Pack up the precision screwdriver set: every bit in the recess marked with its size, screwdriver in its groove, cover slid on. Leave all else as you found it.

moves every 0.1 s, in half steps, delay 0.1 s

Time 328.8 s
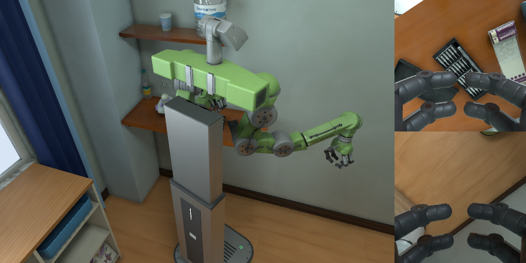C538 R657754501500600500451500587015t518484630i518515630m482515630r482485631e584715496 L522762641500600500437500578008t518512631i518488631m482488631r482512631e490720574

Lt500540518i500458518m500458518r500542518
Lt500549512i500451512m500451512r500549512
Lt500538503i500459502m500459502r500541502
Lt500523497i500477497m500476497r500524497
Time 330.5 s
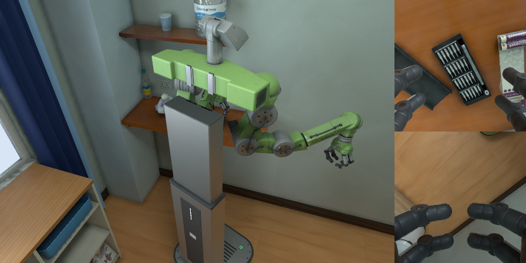C538 R657755501500600500451500587015t518484630i518515630m482515630r482485631e584715496 L524768641500600500419500559088t518555647i518450647m482450647r482550647e490725575

L500538488499460498500t500501500i500505500m500506500r500495500
L500538493500458500500t500503500i500501500m500501500r500499500
L501538494500458500500t500498500
L502532496500468500500i500503500m500503500r500496500
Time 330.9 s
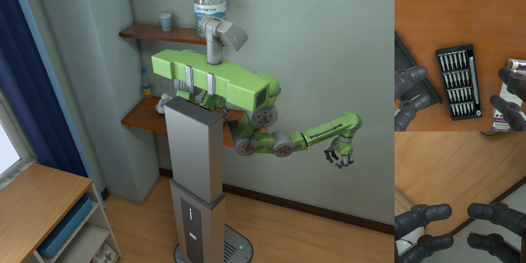C538 R657755501500600500451500587015t518484630i518515630m482515630r482485631e584715496 L523775639500600500406500535079t518550647i518455647m482455646r482545647e489732572

L501520494500486500500t500498500i500499500m500499500r500501500
L500508496t500498500i500499500r500501500
hold
L497500499
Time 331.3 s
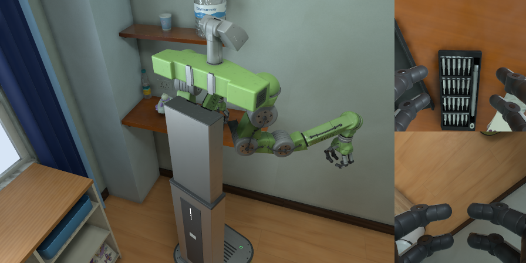C538 R657755501500600500451500587015t518484630i518515630m482515630r482485631e584715496 L524781638500600500401500517077t518548647i518455647m482455646r482545647e489735572

hold
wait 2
L497500499
L496502500
hold
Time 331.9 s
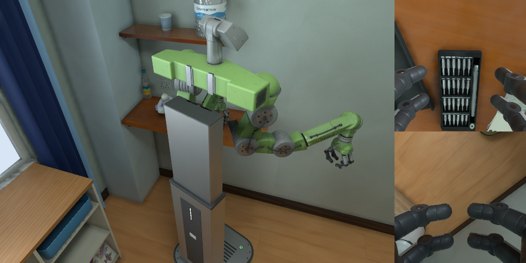C538 R657755501500600500451500587015t518484630i518515630m482515630r482485631e584715496 L524781638500600500401500517076t518547647i518454647m482454646r482546647e489735572

hold
L499506498
L501514497
L501524497500498500500
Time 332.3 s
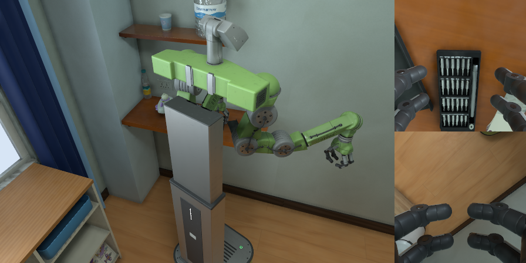C538 R657755501500600500451500587015t518484630i518515630m482515630r482485631e584715496 L524782638500600500401500517076t518547647i518454647m482454646r482546647e489735572

L501530497502498499500
L501532497
L499532498
L498524497
